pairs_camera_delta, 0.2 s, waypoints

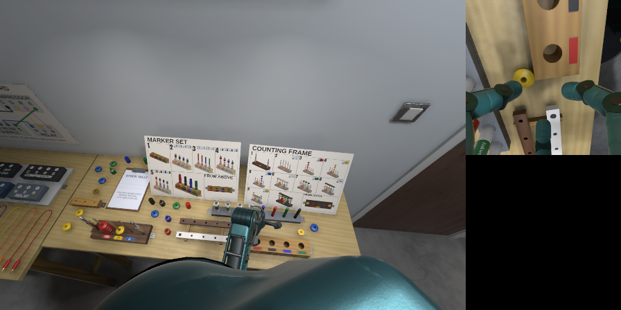R 57 307 804, -10 67 74, -66 51 -55, 50, tips 0 -35 153, 27 16 153, -28 16 152. Base. Head -35 52. Camera 1687, 0 -62 -79

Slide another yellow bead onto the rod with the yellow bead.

position x=+0 y=-4 z=+2 rotation rx=+0.8 ry=+5.0 rz=+3.9 grip=-10 thumb thumb_x=+0 thumb_y=+3 thumb_z=-1 index index_x=-5 index_y=-3 index_z=-1 middle middle_x=+4 middle_y=-3 middle_z=-1 | base forward=+0 left=+0 turn_left=+0.0 | head pan=+0.1 tilt=+0.0
